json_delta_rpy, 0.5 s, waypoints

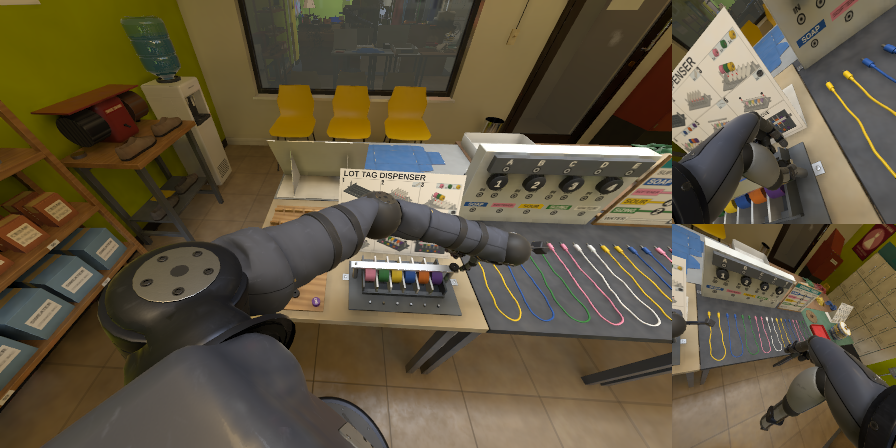R 532 -255 505, 0 0 -100, 100 0 0, 96, tips 15 -12 123, 21 106 124, 4 106 125, -13 107 122, -28 104 102. L 668 83 100, 0 0 -100, -65 -76 0, 18, tips 15 -24 124, 16 -68 125, 6 -44 74, -10 -40 66, -21 -39 59. Base. Head 46 45. Camera 106 59 682, 49 50 -71, 72 -70 0

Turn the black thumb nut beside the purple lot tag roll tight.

{"right": {"position": {"x": 0.4, "y": -1.0, "z": -0.3}}, "left": {"position": {"x": -21.6, "y": 22.5, "z": -0.7}, "rotation": {"roll": 0.1, "pitch": -0.4, "yaw": 2.1}, "grip": 0.20, "thumb": {"thumb_x": -1.1, "thumb_y": 0.0, "thumb_z": 0.3}, "index": {"index_x": -0.8, "index_y": -1.9, "index_z": -0.2}, "middle": {"middle_x": -0.1, "middle_y": 0.0, "middle_z": 0.1}, "ring": {"ring_x": -0.1, "ring_y": -0.1, "ring_z": -0.6}, "little": {"little_x": 0.3, "little_y": 0.0, "little_z": 0.0}}, "base": {"forward": 0.1, "left": 0.0, "turn_left": 0.0}, "head": {"pan": -0.1, "tilt": 0.0}}
